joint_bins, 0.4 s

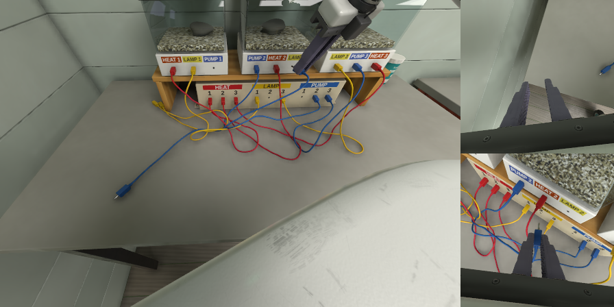R joints 113 81 -84 107 91 -92 25, 470 -428 211, 45 1 -89, 1 -100 -1, 13. L joints 149 80 -118 118 99 -94 37, 416 379 215, 38 0 -93, 0 -100 0, 30. Torso joints 389. Base. Head -27 51. Camera 138 -35 416, 56 -29 -78, -45 -89 0

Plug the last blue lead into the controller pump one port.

112 144 125 112 103 139 140 1 128 128 128 128 128 128 128 61 128 128 128 128 128 128
